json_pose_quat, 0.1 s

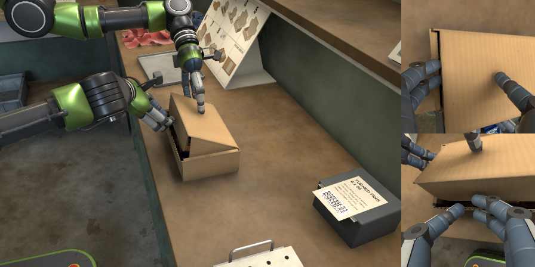R 521 24 95, 60 28 -75, 16 -96 -23, 10, tips 0 -14 145, 12 13 147, -12 14 147. L 613 62 96, 6 -32 -95, 0 -95 32, 71, tips 0 45 145, 12 -45 146, -12 -43 146. Base. Camera 436 -660 554, 20 78 -60, 97 -25 0
{"right": {"position": [0.521, 0.024, 0.095], "rotation": [0.135, -0.934, -0.037, -0.329], "gripper": 0.010, "thumb": [0.000, -0.014, 0.145], "index": [0.012, 0.013, 0.147], "middle": [-0.012, 0.014, 0.147]}, "left": {"position": [0.613, 0.062, 0.096], "rotation": [0.162, 0.986, 0.006, 0.028], "gripper": 0.071, "thumb": [0.000, 0.045, 0.145], "index": [0.012, -0.045, 0.146], "middle": [-0.012, -0.043, 0.146]}, "base": [0.000, 0.000, 0.000]}

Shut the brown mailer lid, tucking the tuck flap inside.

{"right": {"position": [0.522, 0.023, 0.091], "rotation": [0.132, -0.950, -0.031, -0.281], "gripper": 0.014, "index": [0.012, 0.021, 0.149]}, "left": {"position": [0.611, 0.065, 0.082], "rotation": [0.123, 0.992, 0.005, 0.028], "gripper": 0.088, "thumb": [0.000, 0.043, 0.145], "index": [0.012, -0.048, 0.146], "middle": [-0.012, -0.076, 0.141]}}
